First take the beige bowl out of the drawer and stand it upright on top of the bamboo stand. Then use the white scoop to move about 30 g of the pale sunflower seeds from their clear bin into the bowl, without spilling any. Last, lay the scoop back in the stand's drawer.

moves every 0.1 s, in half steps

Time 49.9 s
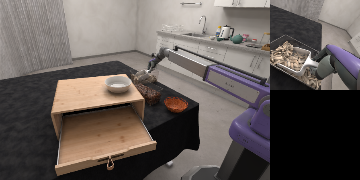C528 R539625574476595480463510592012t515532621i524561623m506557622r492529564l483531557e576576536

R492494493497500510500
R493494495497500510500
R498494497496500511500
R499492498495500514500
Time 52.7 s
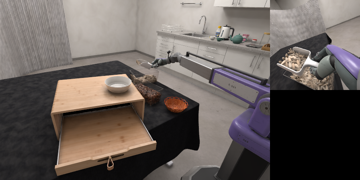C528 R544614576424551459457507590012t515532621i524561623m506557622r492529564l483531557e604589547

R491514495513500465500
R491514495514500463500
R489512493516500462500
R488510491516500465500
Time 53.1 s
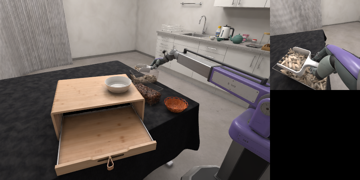C528 R543618575440572466459509591012t514532621i524561623m506557622r492529564l483531557e596582544

R485512491516500465500
R487514493514500463500
R487512493514500466500
R488512494512500470500t504519492
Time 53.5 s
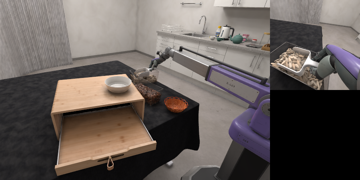C528 R541622574461588474461510592012t515532621i524561623m506557622r492529564l483531557e585577540

R493510495510500477500
R498508497506500482500
R503502498505500486500
R507500499504500489500
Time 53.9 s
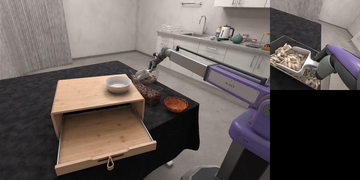C528 R541624574474594479463510592012t515532621i524562623m506557623r492529564l483531557e579576537

R511496501504500492500
R514494505502500493500
R517492505
R517490505
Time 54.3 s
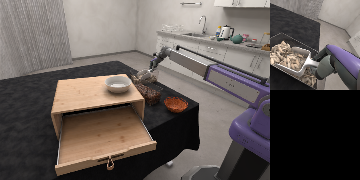C528 R544624575478596481463511592012t515533621i524562623m506558623r492529564l483531557e580575538

R514486505499500506500
R512484503496500511500
R511484501494500518500
R508486501491500525500
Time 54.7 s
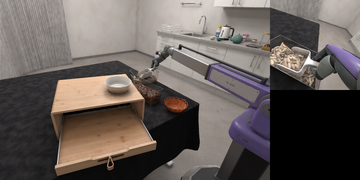C528 R547621576471593478463510592012t515533621i524562623m506558623r492529564l483531557e585574540

R506488501488500530500
R504490499487500535500
R504490499486500537500
R502490499486500537500
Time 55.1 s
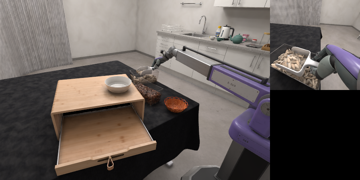C528 R547619577451582470460510591012t515533621i524562623m506558623r492529564l483531557e595578543

R500490497486500537500
R500488497486500537500
R500486497486500537500
R499484498486500537500
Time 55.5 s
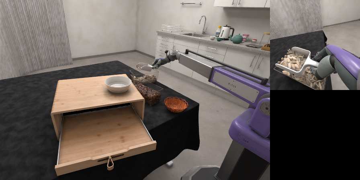C528 R546617576434565463458509590012t515533621i524562623m506558623r492529564l483531557e602585547

R498480497487500533500
R495482497491500527500
R495486497493500521500
R496488495494500515500
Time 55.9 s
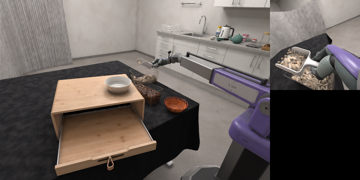C528 R545613576421545458456506590012t515533621i524562623m506558623r492529564l483531557e606591548

hold
hold
hold
hold
